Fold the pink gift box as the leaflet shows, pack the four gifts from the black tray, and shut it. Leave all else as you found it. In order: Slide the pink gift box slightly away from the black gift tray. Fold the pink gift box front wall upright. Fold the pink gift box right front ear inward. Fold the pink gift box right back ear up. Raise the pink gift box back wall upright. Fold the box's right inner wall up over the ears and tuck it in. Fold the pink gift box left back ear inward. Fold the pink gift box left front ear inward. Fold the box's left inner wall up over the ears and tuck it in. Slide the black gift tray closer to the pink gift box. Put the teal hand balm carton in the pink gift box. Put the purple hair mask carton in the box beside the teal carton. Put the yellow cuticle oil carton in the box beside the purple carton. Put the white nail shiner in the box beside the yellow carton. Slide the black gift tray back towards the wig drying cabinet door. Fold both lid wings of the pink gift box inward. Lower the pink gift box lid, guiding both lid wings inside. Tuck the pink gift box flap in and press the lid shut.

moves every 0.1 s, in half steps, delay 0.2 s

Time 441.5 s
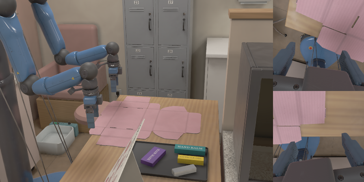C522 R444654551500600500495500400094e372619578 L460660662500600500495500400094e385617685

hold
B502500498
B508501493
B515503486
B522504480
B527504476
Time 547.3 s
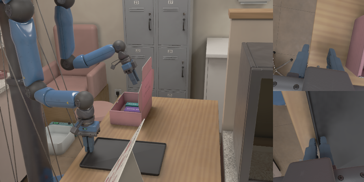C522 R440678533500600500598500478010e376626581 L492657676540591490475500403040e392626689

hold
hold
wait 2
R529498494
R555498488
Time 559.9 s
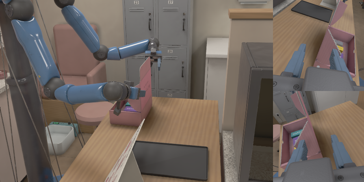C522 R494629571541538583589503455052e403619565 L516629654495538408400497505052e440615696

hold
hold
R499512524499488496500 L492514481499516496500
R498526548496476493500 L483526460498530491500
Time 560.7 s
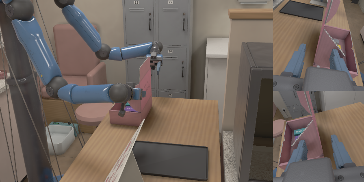C522 R494634579530537588595499468052e406618566 L513633647481537409402501521052e444613693

R498500535499502498500 L481500471500498500500
R492500535499506496496 L475500476499494498491
R484502528497512487500 L472502484495488488500
R477504522497518477492 L471504493491482476500
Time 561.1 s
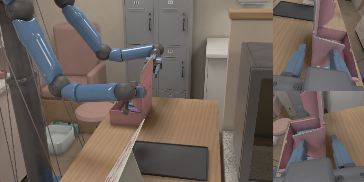C522 R495635587525537589596499473052e407618568 L509634640476538411404501526052e443613690

R473506517496522470500 L469506500489478470500
R471506516496522467491 L467508501489480470500
R472510513493512467500 L468510503487484469500
R473514512490502466494 L471512503489490468500
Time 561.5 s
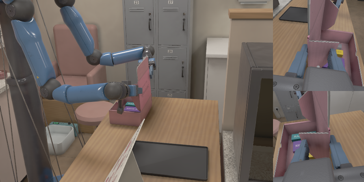C522 R491636593542535584591483462044e393623575 L503636638493535407402517514044e428621690

R476516509487494469500 L473516504488496466500
R477520506485490469490 L474520506489500465500
R481520505480486470490 L474524506491500464500
R483520504477486472490 L477524506491500464500
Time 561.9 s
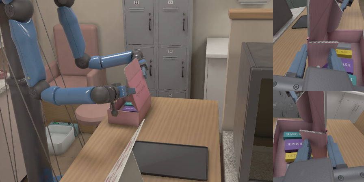C522 R484638595552528580582458461034e381626580 L496638639508526404409541504044e412625690

R484518503480490472487 L475526505489500465500
R484520503481492471492 L477528506489500465500
R484522503485496466494 L478528505491500464500
R487520503490500466500 L483528504490500466500
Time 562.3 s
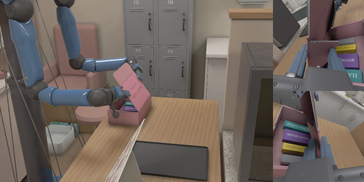C522 R480642596551529581573436476012e377626582 L491643641514515402424565499044e404626690

R491514502493502479500 L488518502493500479500
hold
hold
R503498500502500499490
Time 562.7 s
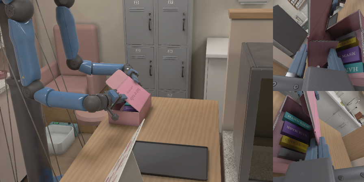C522 R477646597556525579558420484006e372626584 L487648642516505401441580494044e401626689

hold
hold
L508500532
L517498561501500502530
